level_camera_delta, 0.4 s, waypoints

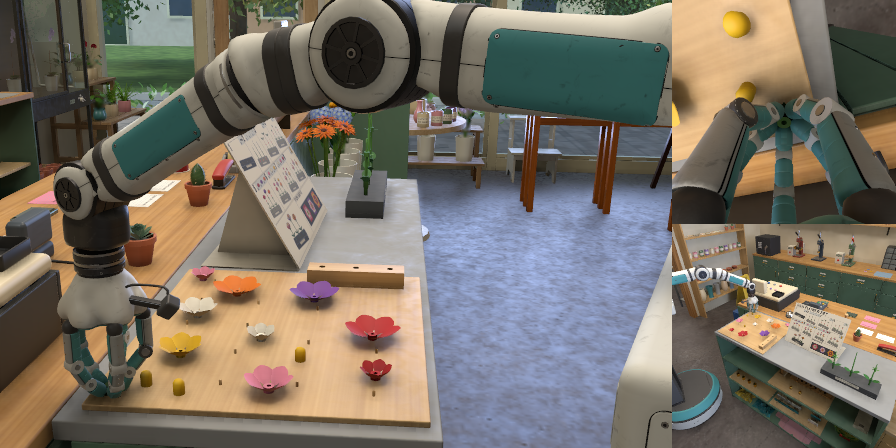R -283 459 838, 0 100 0, -97 0 -23, 12, tips 0 -14 147, 15 -5 148, 9 12 147, -8 12 147, -14 -4 147. Base. Camera 484, 0 29 96, 100 -1 0

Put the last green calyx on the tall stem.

R500502500500500500488t500508496i488504495m493491495r507491495l512503495 B500500500
